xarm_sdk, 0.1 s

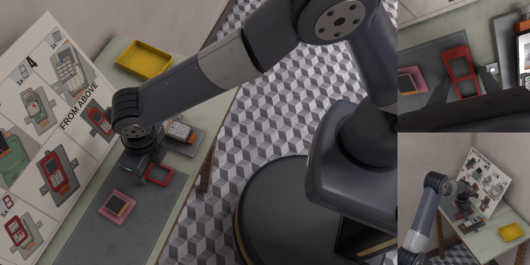R 515 269 13, -1 0 -100, -1 -100 0, 59. Base. Camera 305 514 698, 18 -47 -86, -92 -39 3
arm.set_servo_cartesian([515.3, 268.7, 12.6, 180.0, 0.5, -0.5])
arm.set_gripper_position(455)
base.move(0.0, 0.0, 0.0)

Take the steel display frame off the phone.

arm.set_servo_cartesian([515.5, 268.8, 22.6, 179.9, 0.5, -0.5])
